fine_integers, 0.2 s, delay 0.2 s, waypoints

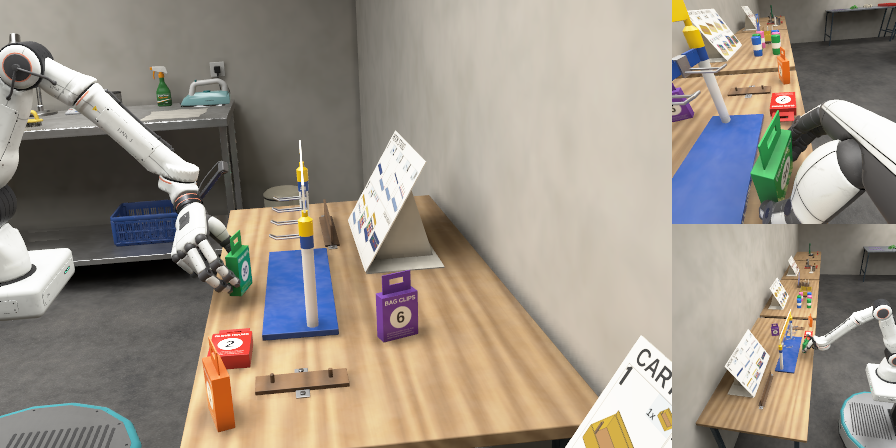R 652 -206 62, 59 -19 -79, -30 -95 1, 71, tips 21 19 176, 34 111 178, 9 111 178, -14 57 85, -30 58 77. Base. Camera 772 -1611 616, 7 95 -31, 99 -9 -5
65210,-20553,6159,28369,-4340,9761,7067,2117,1880,17642,3382,11076,17780,902,11078,17788,-1368,5718,8502,-3021,5754,7668,0,0,0

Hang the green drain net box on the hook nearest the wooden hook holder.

69658,-7996,9797,29313,-1141,10111,5587,2218,2827,17574,3309,10536,17714,890,10652,17705,-1422,6001,8014,-3056,5926,7288,-4,2,-2
